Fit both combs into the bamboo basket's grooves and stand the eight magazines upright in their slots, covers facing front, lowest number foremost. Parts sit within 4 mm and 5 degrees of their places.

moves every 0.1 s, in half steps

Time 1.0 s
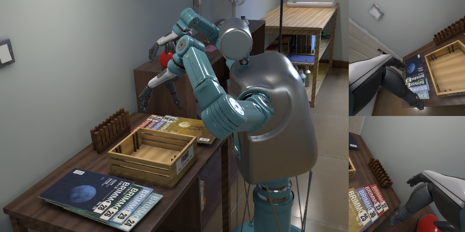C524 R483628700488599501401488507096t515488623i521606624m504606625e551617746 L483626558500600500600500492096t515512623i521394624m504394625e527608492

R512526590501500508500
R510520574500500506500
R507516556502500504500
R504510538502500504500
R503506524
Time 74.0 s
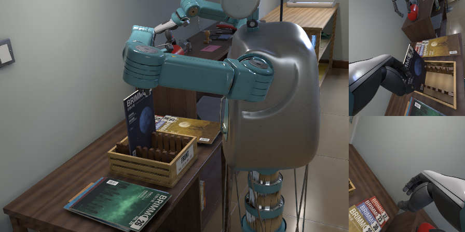C524 R480609679483598503403483518030t515524625i521569626m504569626e575588703 L470621579505599489530488405025t515473624i521433626m504433625e478569490

L513588421480592499500e496570459
L511592423479592500500e497562473
L510592421479592503500e500550479
L511592420481592507500
L512592418482592511500
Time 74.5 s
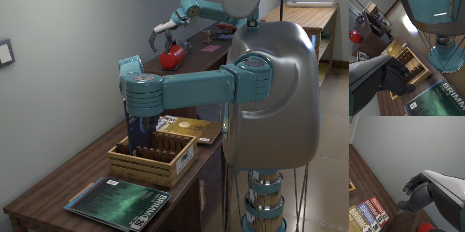C524 R480609679483598503403483518030t515524625i521569626m504569626e575588703 L472645557485596475451471418025t515473624i521433626m504433625e478585482

L512592418485592514500
L511592420487592515500
L511590417488592516500e515528468
L512590415493592518500e522524456
L511590414497590519500e533526444
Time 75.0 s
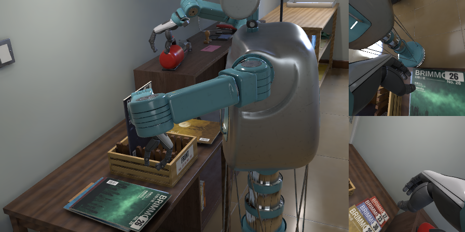C524 R480609679483598503403483518030t515524625i521569626m504569626e575588703 L474670535455589493413454484025t515473624i521433626m504433625e482595473

L509588416500588518500e541526440
L507582421501582517500
L506568434503570515500
L506552450502554513500
L503532469501534508500
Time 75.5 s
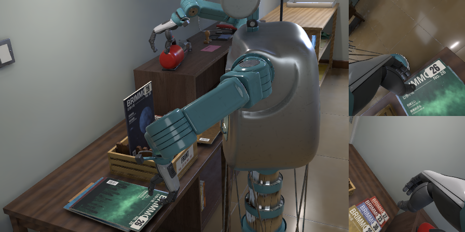C524 R480609679483598503403483518030t515524625i521569626m504569626e575588703 L476688519448581526427442536025t515473624i521433626m504433625e493600458

L502518483499518504500
L498508493499508502500
hold
hold
hold
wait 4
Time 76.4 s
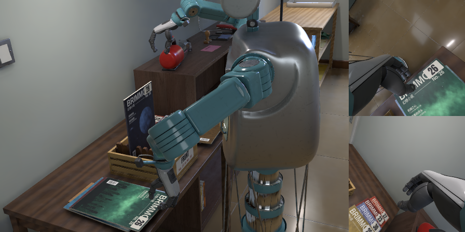C524 R480609679483598503403483518030t515524625i521569626m504569626e575588703 L475689517449581529430441540025t515473624i521433626m504433625e495601457

L500510503
L500522506
L500536506500498500500
L500544506
L497538503
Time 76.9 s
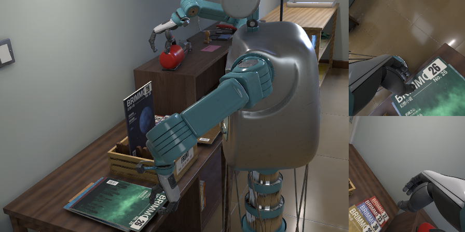C524 R480609679483598503403483518030t515524625i521569626m504569626e575588703 L475696519449581528429441540025t515473624i521433626m504433625e493605460

L495524503
L488512508
L481504513
L484500510
L488498505
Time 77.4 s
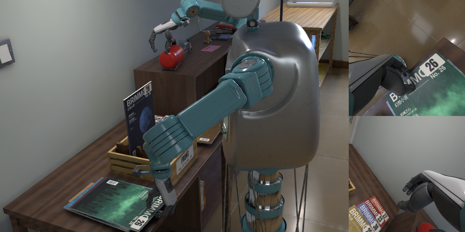C524 R480609679483598503403483518030t515524625i521569626m504569626e575588703 L472700521449581528429441540025t515473624i521433626m504433625e491607463

hold
L497500500
hold
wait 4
L503500500
hold
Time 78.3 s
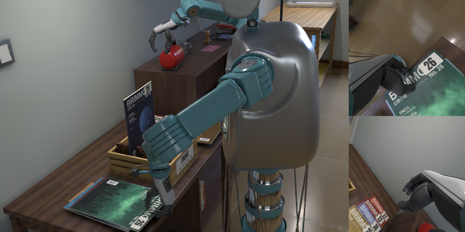C524 R480609679483598503403483518030t515524625i521569626m504569626e575588703 L471700521449581528429441540025t515473624i521433626m504433625e491607463

hold
hold
Lt500495500i500506500m500505500
hold
Li500507499m500505500
Lt500496500i500501499m500505500
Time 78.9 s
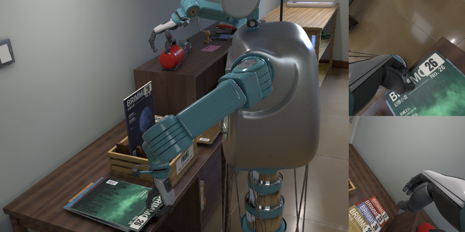C524 R480609679483598503403483518030t515524625i521569626m504569626e575588703 L471700521449581528429441540016t515469624i521438626m504438625e491607463

Lt500502500m500505500
Lm500505500
Lt500497499i500503499m500501499
Lt501489497i499507498m500503498
Lt502483495i499511497m500504497
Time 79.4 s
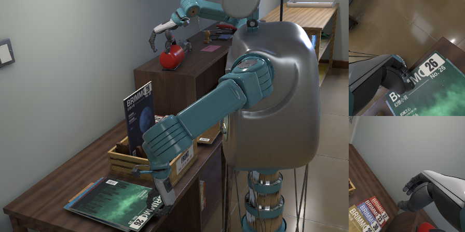C524 R480609679483598503403483518030t515524625i521569626m504569626e575588703 L471700521449581528429441540011t515466623i521439625m504441625e491607463

Lt502484495i499512497m500506497
hold
Li500512496
hold
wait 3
L501500498
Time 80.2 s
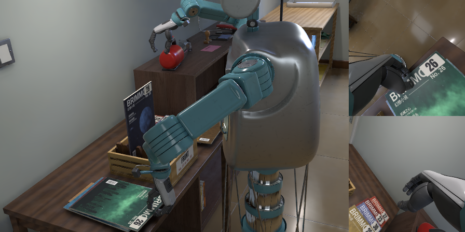C524 R480609679483598503403483518030t515524625i521569626m504569626e575588703 L471700521448580529430440539009t515464623i522439625m504441625e491607463

L503500497
L505498497
L508494497
L508484497
L507474495
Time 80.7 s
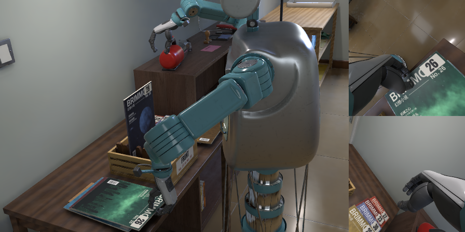C524 R480609679483598503403483518030t515524625i521569626m504569626e575588703 L473698520448580529430441539008t515464623i522440625m504442625e492606461

L504460498
L499448502e501470490
L490432505t501488496i499510496m500506497e498462493
L485418508500500497500e501456490
L480406511
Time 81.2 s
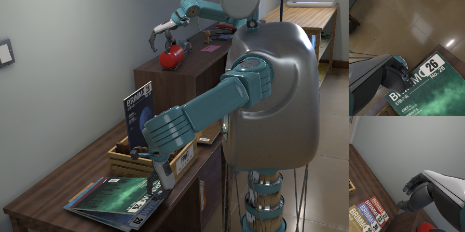C524 R480609679483598503403483518030t515524625i521569626m504569626e575588703 L472682521449581529429441539003t515462622i521444624m504444624e493597458

L474400515497500497500
L467400519497500497500i499507498m501505498
L461400524498500496500
L454404526498500496500t501490497
L451410526497500495500e477456533
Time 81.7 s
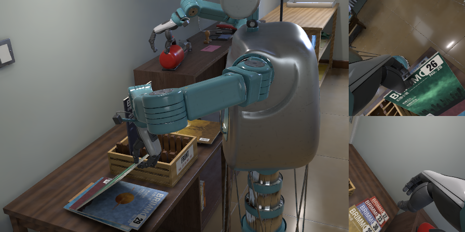C524 R480609679483598503403483518030t515524625i521569626m504569626e575588703 L462655526451583527428444540000t515461622i520446623m504445624e490586461

L450416528497500495500t500489497i500506498e475454542
L452420528495498493500t500489496i500507498m500505499
L458426524497494492500t500488496
L463432521497490492500
L470438519495482490500t501487495i500507497m500506498
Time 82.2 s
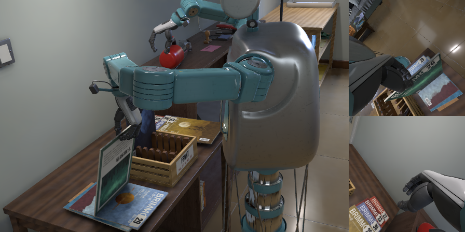C524 R480609679483598503403483518030t515524625i521569626m504569626e575588703 L451635532457587523422451539000t515462623i521446624m504446624e484576472

L477444514496470489500t501485494m500505498
L482450511499456489500
L487454510499444489500e495478524
L489458509499432489500e499476520
L492464506499422489500e500484513
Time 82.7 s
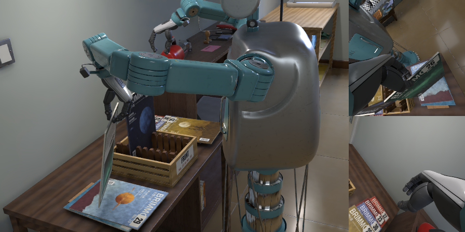C524 R480609679483598503403483518030t515524625i521569626m504569626e575588703 L446621535462592503408462501000t515461623i521446624m504447624e481570480

L492468506502414489500e502490504
L490470505504410490500e508486494
L492472503505408491500e510490485
L492470503507408492500e515490476
L492474503511408494500e519488469
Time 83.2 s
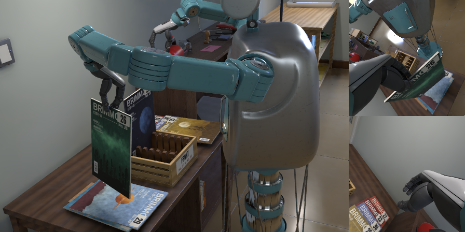C524 R480609679483598503403483518030t515524625i521569626m504569626e575588703 L445614535479596481434472430000t515461623i521446624m504447624e483567479

L493474505511408496500e526486461
L495476506511408499500e528488458
L498480509513408500500e532486456
L500484513514408502500e535482459
L501488517515410505500e536478465
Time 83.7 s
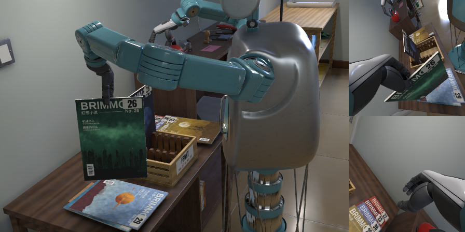C524 R480609679483598503403483518030t515524625i521569626m504569626e575588703 L444608537497598482511482402000t515461623i521446624m504446624e491563468

L504490520513412509500e535470475
L507492522513414509500
L509496523512422508500
L507498522509432508500
L506498518508446507500
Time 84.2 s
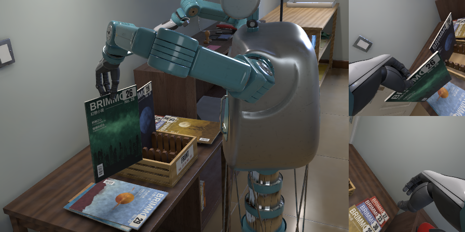C524 R480609679483598503403483518030t515524625i521569626m504569626e575588703 L446607543499600492575495434000t515461623i521446624m504446624e497554466

L504498514506458505500e506472518
L503498508505472504500e505478515
L502500504503482503500e502486510
L502500501502490501500
hold
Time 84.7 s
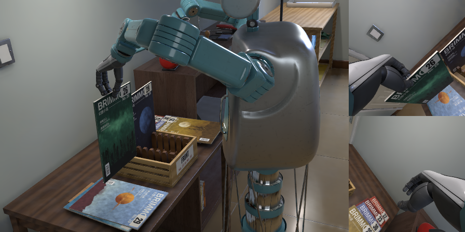C524 R480609679483598503403483518030t515524625i521569626m504569626e575588703 L446607546497600495589500454000t515461623i521446624m504446625e498550470

hold
hold
L500498503
Lt499486495i499508497m500504498
L503498505
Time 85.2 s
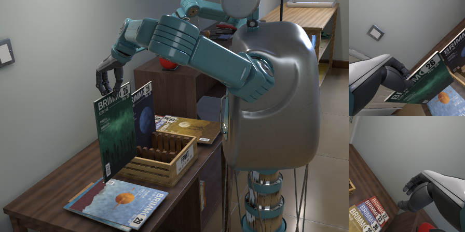C524 R480609679483598503403483518030t515524625i521569626m504569626e575588703 L446607546497600495589500455000t515461623i521446624m504446625e498550470

L505498510
L510498519500502500500
L515498529
L520498541499502502500
L525498553499504502500
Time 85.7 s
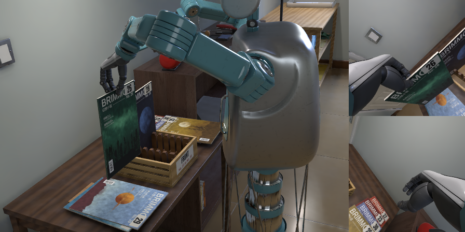C524 R480609679483598503403483518030t515524625i521569626m504569626e575588703 L449607552497600495589500454000t514460623i521446624m504446625e496547474

L533498568e490472557
L538498578500502500500e491468572
L545500586e492470580
L548500591e492476586
L547500593e495480591
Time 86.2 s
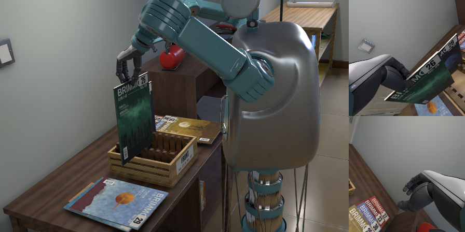C524 R480609679483598503403483518030t515524625i521569626m504569626e575588703 L460607573497600494588500452000t514460623i521446624m504446625e494540494

L545500589e499484589
L541500581e503488582
L536500571e507492572
L530500557500502500500
L523500544
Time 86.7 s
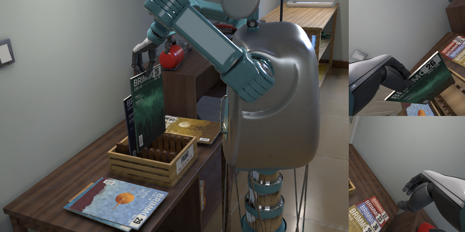C524 R480609679483598503403483518030t515524625i521569626m504569626e575588703 L470607594497600494588500452000t514460623i521446624m504446625e495537514

L515498529
L508498518
L503498508
L502500504
hold
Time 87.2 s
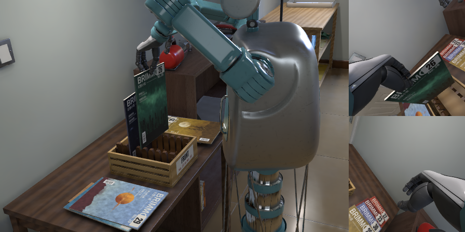C524 R480609679483598503403483518030t515524625i521569626m504569626e575588703 L473607599497600494587500451000t514460623i521446624m504446625e495537519

hold
hold
hold
L500502500500498500500
L498506499
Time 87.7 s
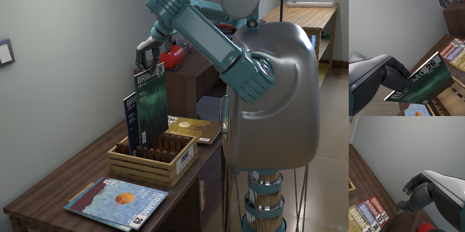C524 R480609679483598503403483518030t515524625i521569626m504569626e575588703 L473607599497600494588500452000t514460623i521446624m504446625e495537519

L497508500500498500500
L497510500500498500500
L499510502500498500500
L499510502500498500500
L499510502
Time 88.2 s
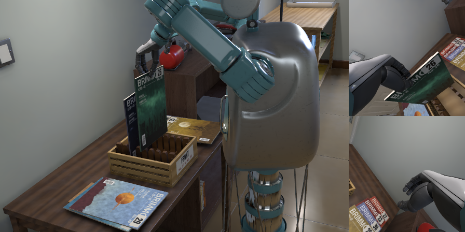C524 R480609679483598503403483518030t515524625i521569626m504569626e575588703 L472610599497600494589500454000t514460623i521446624m504446625e494538520

L500512500
L502512501
L502510501
L500508500
L502508501
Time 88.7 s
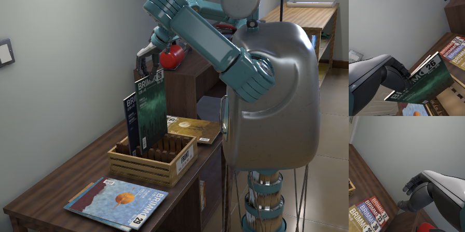C524 R480609679483598503403483518030t515524625i521569626m504569626e575588703 L472613599497600494589500454000t514460623i521446624m504446625e494539521

L502508504
L502506507e505498512
L503502508
L505502510
L506502511
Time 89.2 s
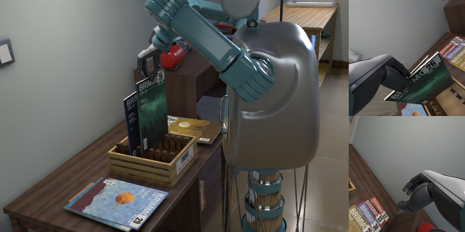C524 R480609679483598503403483518030t515524625i521569626m504569626e575588703 L473615601497600494589500454000t514460623i521446624m504446625e494539524

L505504510
L505504507
L502506504
L502508501
L502510501
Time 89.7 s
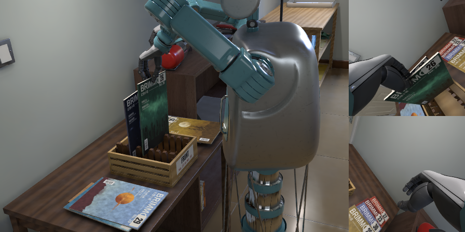C524 R480609679483598503403483518030t515524625i521569626m504569626e575588703 L474617603497600494589500454000t514460623i521446624m504446625e494540526

L502508501
hold
hold
L500500500
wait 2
L501506498502496501500t500489496i500507498m501504499
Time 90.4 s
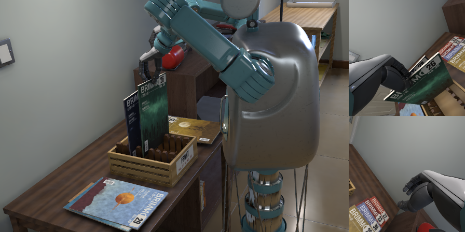C524 R480609679483598503403483518030t515524625i521569626m504569626e575588703 L474618603497600494589500454000t514460623i521446624m504446625e494541527

L504516495505494504500t500491497i500506498
L505528494508492507500t500492497i500505498m501503499e492510506
L504534495509490505500t500493498i500504499e482522506
L502534494507492504500t500493498i500503499m500503499e482524506
L501530493504496501500t500494498e489516501
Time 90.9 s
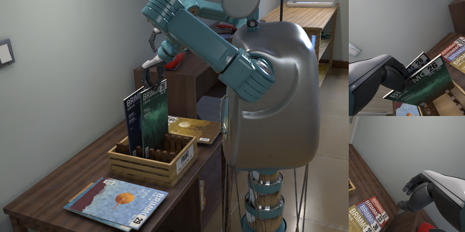C524 R480609679483598503403483518030t515524625i521569626m504569626e575588703 L475625602493600500592506460001t514461624i521446625m505445625e491544528

L495520485507498498500
L488510477510500495500t500494498i500502499
L488508477510502495500
L492506482507500495500
L497504492503500497500t501495498
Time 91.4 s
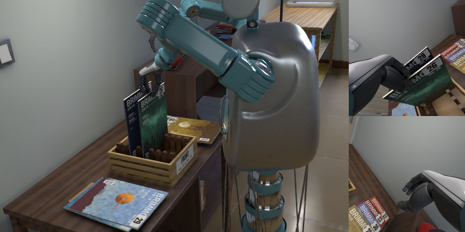C524 R480609678483598503403483518030t515524625i521569626m504569626e575588703 L473628597496600507592506461001t514461623i521445624m504445626e488546521

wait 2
Lt501495499
L500502500t501496499m500502499
Lt500499500i500501500m500501500
Lt500501500i500499500m500499500
Lt500501500i500498500m500498500
Lt500502500i500498500m500498500
Lt500502500i500497500m500497500
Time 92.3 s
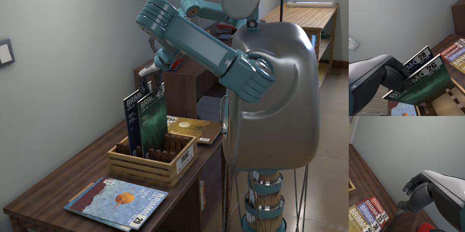C524 R480609679483598503403483518030t515524625i521569626m504569626e575588703 L473629597497600507592506461004t513463624i521444624m504443626e488547520

Lt500506500i500494500m500493500
Lt501508500i500491500m500490499
Lt501508501i500492501
Lt501505501
hold
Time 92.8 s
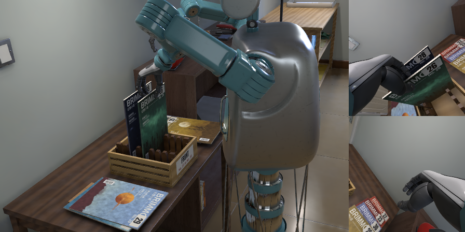C524 R480609679483598503403483518030t515524625i521569626m504569626e575588703 L473629597497600507592506461023t514472624i522434625m504433625e487547520

Lt501501500
Lt501501500
hold
L500496500
L500490500
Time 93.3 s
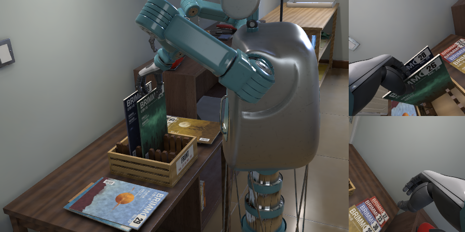C524 R480609679483598503403483518030t515524625i521569626m504569626e575588703 L473628597497600507592506461024t515473624i522434625m504433625e488546520

L499482502
L499470502
L500458497500502500500
L502450489498508499500e515474468
L504450474497520497500e513478448
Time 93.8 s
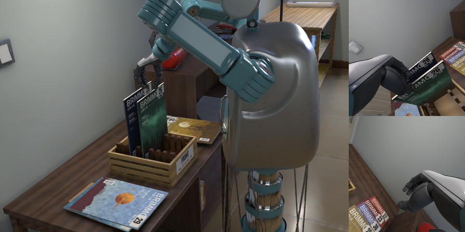C524 R480609679483598503403483518030t515524625i521569626m504569626e575588703 L473618595497600506590505457024t515473624i522434625m504433625e490542516

L508458451494540495500
L512472428491556492500
L512486415488568490500
L513500411485576490500
L511520414484584491500e478588399
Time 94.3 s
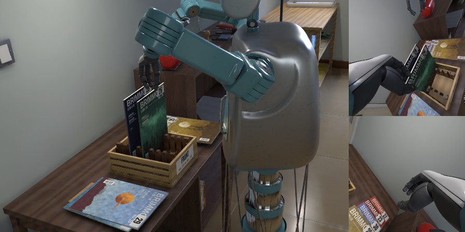C524 R480609679483598503403483518030t515524625i521569626m504569626e575588703 L476613575505600495551493414024t515473624i522434625m504433625e489548487

L508542420481588491500
L503568426478590495500
L500588436480592499500
L500600442480592501500
L500600445479592506500e479554509
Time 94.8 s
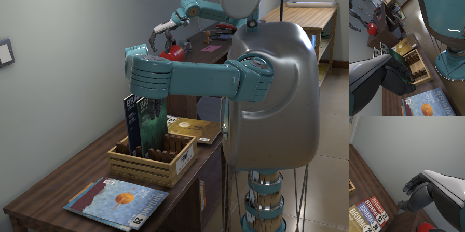C524 R480609679483598503403483518030t515524625i521569626m504569626e575588703 L476634556494597476472476407024t515473624i522434625m504433625e483571476

Re499500502 L499600443481590510500e484544510
L500600442484590513500e489544504
L501602440487592515500e493542499
L501602438488592516500e497540495
L498600438491590519500e502540489
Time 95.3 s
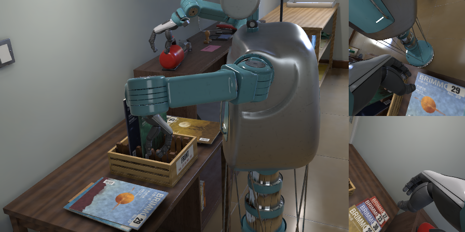C524 R480609679483598503403483518030t515524625i521569626m504569626e575588703 L475662540462591483418458461024t515473624i522434625m504433625e480583476

L498598438494590519500e508540478
L498596438497588519500e515538468
L500594439501584517500e520536464
L499582446503574515500e526540461
L497566458501560514500e527542463
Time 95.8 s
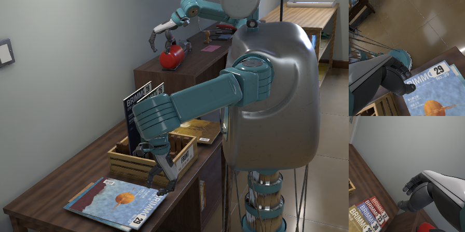C524 R480609679483598503403483518030t515524625i521569626m504569626e575588703 L474686526447583518421444525024t515473624i522434625m504433625e485594468

L498544472502542510500e522532474
L499524483500524506500e516520482
L499512492500510503500
hold
hold
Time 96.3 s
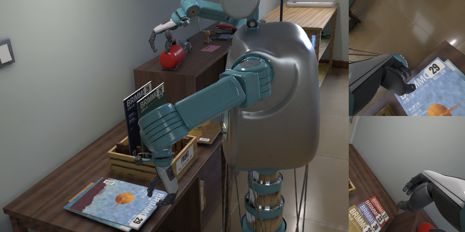C524 R480609679483598503403483518030t515524625i521569626m504569626e575588703 L474691523448581527428441537024t515473624i522434625m504433625e489599463

L497510500
L497522500
L497536500
L497542500
L496536502
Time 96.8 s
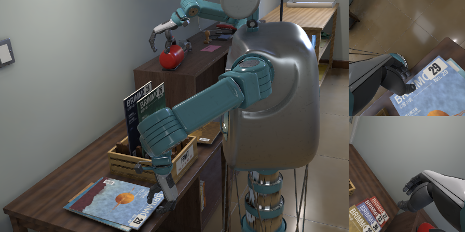C524 R480609679483598503403483518030t515524625i521569626m504569626e575588703 L473699523448581527428441537024t515473624i522434625m504433625e488603466

L493524502
L486510507
L481502513
L482500511
L486500507
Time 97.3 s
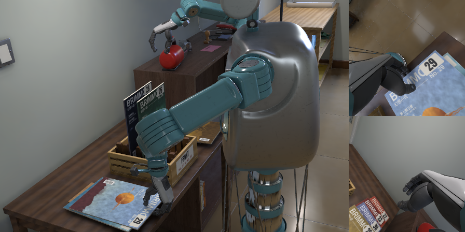C524 R480609679483598503403483518030t515524625i521569626m504569626e575588703 L469701525448581527428441537024t515473624i522434625m504433625e486605469

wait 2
Li499500500
hold
Lt500497500i500503500m500502500
Lt500495500i500506500m500504500
Lt500495500i500501500m500504500
Lt500495500m500504501
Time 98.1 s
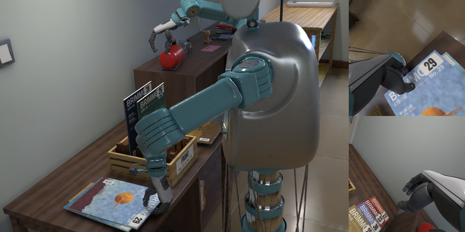C524 R480609679483598503403483518030t515524625i521569626m504569626e575588703 L469701525448581527428441537018t515469624i521436626m504436625e486605469

Lt500495500m500504501
Lt500495500m500505500
Lt500501500m500506500
Lt500496499i500504499m500502499
Lt501489496i500508498m500504498
Lt502481493i500512496m500505496
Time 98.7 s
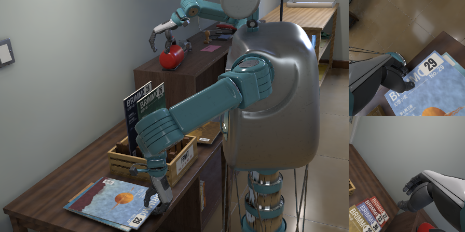C524 R480609679483598503403483518030t515524625i521569626m504569626e575588703 L469701525448581527428441537012t515465624i521436625m504440626e486605469

Li500511496m500507496
Li499512496
hold
Lm501508497
hold
hold
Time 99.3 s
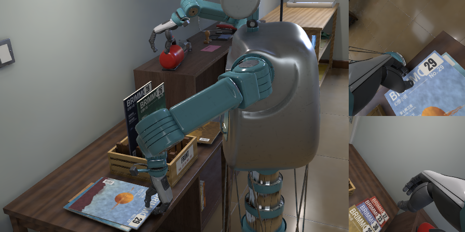C524 R480609679483598503403483518030t515524625i521569626m504569626e575588703 L469701525447580528429440537008t515462623i521437625m505440626e486605469

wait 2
L501502498
L504500498
L505498497
L507494495
L507486495
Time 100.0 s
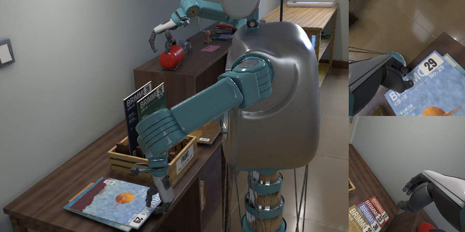C524 R480609679483598503403483518030t515524625i521569626m504569626e575588703 L470700524447580528429440537008t515462623i521437625m505441626e486604468

L505476497
L503462500
L497450503
L490436505
L482424508t502489496m500506496
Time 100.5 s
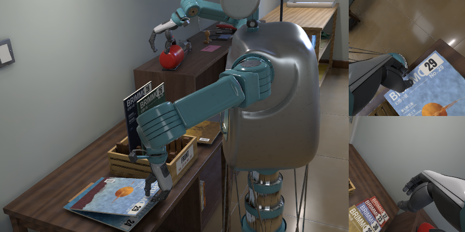C524 R480609679483598503403483518030t515524625i521569626m504569626e575588703 L469686525448581527428441537003t516459622i520441624m505442625e488598465

L474414515
L466406518498500499500e493448508
L458404522498500496500t501490497i500505499e490446515
L451408526498500496500e487452521
L445412530498500496500e483458532
